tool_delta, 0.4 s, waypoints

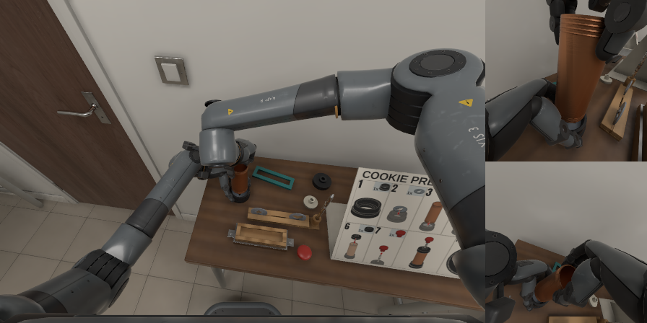R -13 531 390, 1 100 1, 49 -1 87, 46, tips 17 11 124, 26 72 125, 6 75 125, -13 42 57. L -9 675 391, 51 74 -43, -65 1 -76, 63, tips 17 -1 124, 26 -79 125, 6 -83 125, -14 -43 56. Base. Head 0 53. Camera 698, 0 79 61, 100 0 0

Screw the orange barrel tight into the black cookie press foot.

R503498510500497500485t502523497i499488497m500488497r500499500 L499500501500500500485t499479500i500510499m500511498r500500500 B500500500
